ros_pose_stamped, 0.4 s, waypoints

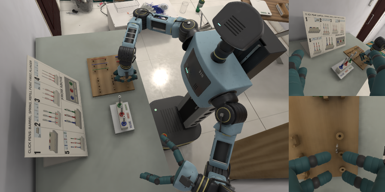R 420 -152 32, 0 1 -100, -100 9 0, 15, tips 18 -16 109, 19 16 109, -19 16 109, -19 -16 109. L 434 321 307, 61 -73 -30, -66 -68 32, 112, tips 19 66 131, 19 -66 131, -19 -66 131, -19 66 131. Base. Camera 556 362 875, -23 -41 -88, -96 27 12
right_pose: {position: {x: 0.4200, y: -0.1519, z: 0.0316}, orientation: {x: -0.673, y: 0.739, z: 0.005, w: 0.005}}
right_gripper: {position: 0.0153}
right_thumb: {thumb_x: 0.0185, thumb_y: -0.0157, thumb_z: 0.1091}
right_index: {index_x: 0.0186, index_y: 0.0157, index_z: 0.1090}
right_middle: {middle_x: -0.0186, middle_y: 0.0157, middle_z: 0.1092}
right_ring: {ring_x: -0.0186, ring_y: -0.0159, ring_z: 0.1090}
left_pose: {position: {x: 0.4335, y: 0.3211, z: 0.3065}, orientation: {x: 0.777, y: -0.213, z: 0.486, w: 0.338}}
left_gripper: {position: 0.1117}
left_thumb: {thumb_x: 0.0186, thumb_y: 0.0661, thumb_z: 0.1310}
left_index: {index_x: 0.0186, index_y: -0.0661, index_z: 0.1310}
left_middle: {middle_x: -0.0186, middle_y: -0.0661, middle_z: 0.1310}
left_ring: {ring_x: -0.0186, ring_y: 0.0661, ring_z: 0.1310}
base: {forward: 0.0000, left: 0.0000, turn_left: 0.000}

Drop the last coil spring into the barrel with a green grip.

right_pose: {position: {x: 0.4199, y: -0.1532, z: 0.0014}, orientation: {x: -0.663, y: 0.748, z: 0.005, w: 0.006}}
right_gripper: {position: 0.0145}
right_thumb: {thumb_x: 0.0185, thumb_y: -0.0154, thumb_z: 0.1092}
right_middle: {middle_x: -0.0186, middle_y: 0.0156, middle_z: 0.1093}
right_ring: {ring_x: -0.0186, ring_y: -0.0154, ring_z: 0.1092}
